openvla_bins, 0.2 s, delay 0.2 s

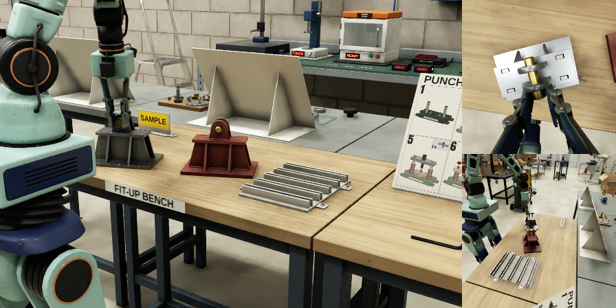R -302 -93 1465, 1 92 38, 98 6 -17, 23. Base. Camera 470, 1 -96 -29

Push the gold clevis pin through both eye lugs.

128 128 128 128 128 128 0 128 128 128
